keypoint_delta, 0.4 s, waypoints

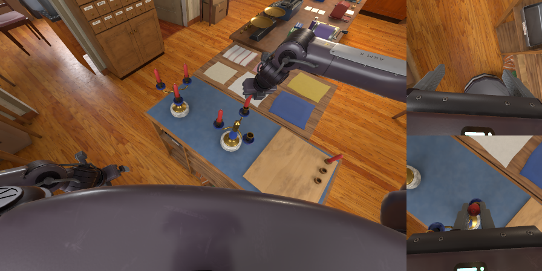R 205 471 460, -2 91 42, 100 0 4, 19. L -377 615 144, -16 95 26, 86 1 51, 110. Base. Camera 1538, 0 88 48, 100 0 0

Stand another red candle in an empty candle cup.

R502500499504499501495499501 L500500500501500499500500501 B500500500
